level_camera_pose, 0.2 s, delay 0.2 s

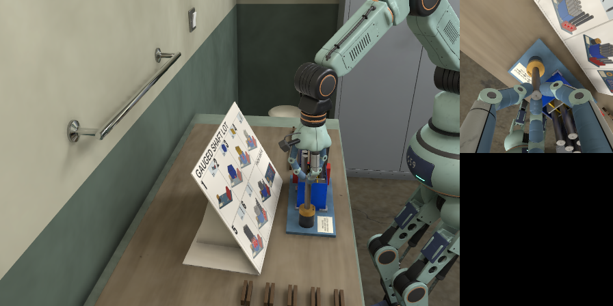R 185 577 940, 0 100 0, -10 0 99, 11, tips 0 -14 146, 12 7 146, -12 7 147. Base. Camera 750, -1 47 88, 100 3 0
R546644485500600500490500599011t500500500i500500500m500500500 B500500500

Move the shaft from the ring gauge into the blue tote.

R547644485500600500490500599009t500520488i474485481m527485480
